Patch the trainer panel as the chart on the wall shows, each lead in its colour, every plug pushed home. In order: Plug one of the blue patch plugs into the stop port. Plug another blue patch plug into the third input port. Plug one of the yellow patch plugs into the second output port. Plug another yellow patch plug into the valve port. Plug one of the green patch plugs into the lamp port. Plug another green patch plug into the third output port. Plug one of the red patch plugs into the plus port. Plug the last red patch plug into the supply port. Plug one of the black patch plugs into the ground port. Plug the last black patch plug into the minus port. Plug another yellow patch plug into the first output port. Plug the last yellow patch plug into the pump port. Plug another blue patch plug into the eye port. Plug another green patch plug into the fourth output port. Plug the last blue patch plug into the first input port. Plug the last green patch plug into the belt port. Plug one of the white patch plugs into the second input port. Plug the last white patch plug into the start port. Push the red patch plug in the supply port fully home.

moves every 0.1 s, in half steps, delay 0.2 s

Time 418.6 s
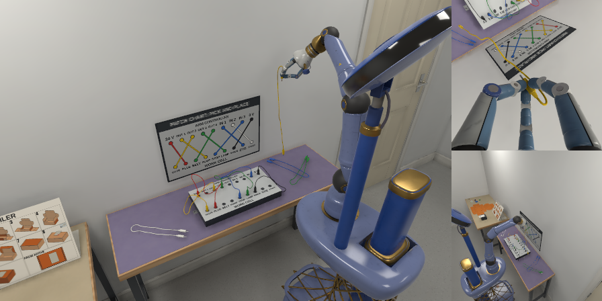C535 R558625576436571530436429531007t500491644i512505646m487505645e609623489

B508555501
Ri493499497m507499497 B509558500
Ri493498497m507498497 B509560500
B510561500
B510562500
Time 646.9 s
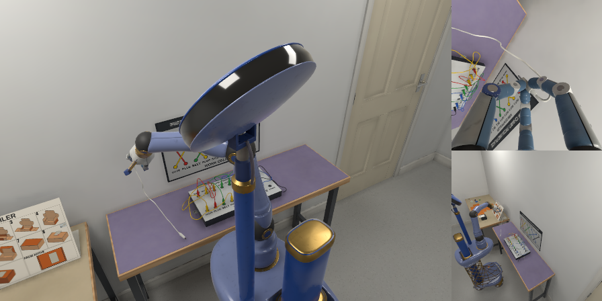C535 R399674490461571559460429558008t500490644i512505645m488504645e500623426

R502448499
R506426499
R510400497
R520388495500502500500
R525392492
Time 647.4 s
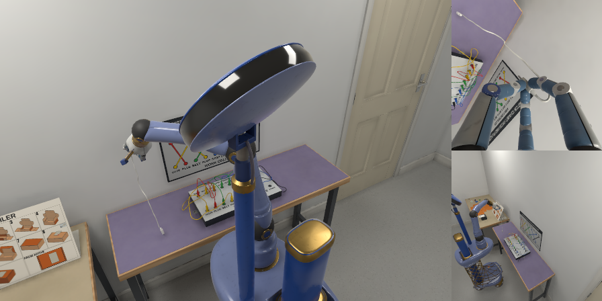C535 R399661490461571559460429558008t500490644i512505645m488504645e501623427

R523398493
R520406495
R512424496e465508488
R504444498e461510488
R497466499m508499497e471508492
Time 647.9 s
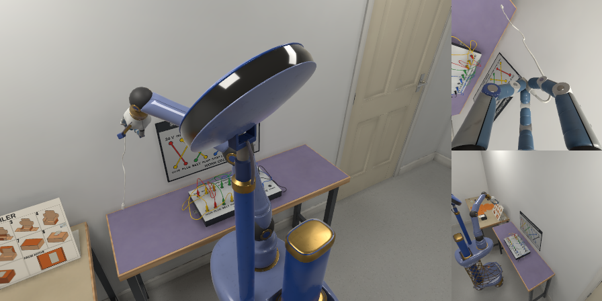C535 R405633488461571559460430559008t500490644i512505645m488504645e498624427

R499486503e487504497
hold
hold
hold
hold
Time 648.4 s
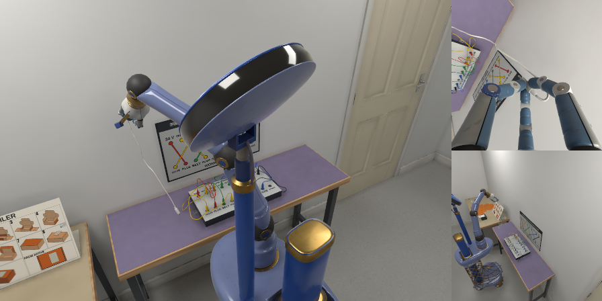C535 R405625488461571559460430559008t500490644i512505645m488504645e492625425

hold
hold
hold
hold
hold
